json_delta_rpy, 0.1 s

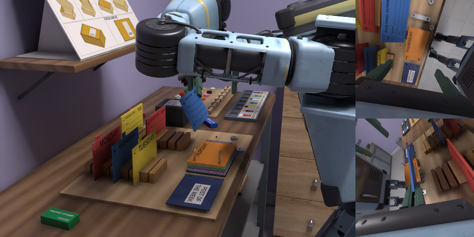R 431 -168 1019, -30 76 -58, 89 1 -45, 4. L 336 20 1091, 0 0 -100, -100 0 0, 110. Base. Camera 73 1080 1357, 31 -90 -31, -95 -32 0

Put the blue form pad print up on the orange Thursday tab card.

{"right": {"position": {"x": -5.6, "y": 1.6, "z": 3.9}, "rotation": {"roll": -0.2, "pitch": 4.0, "yaw": -0.1}, "grip": 0.00}}
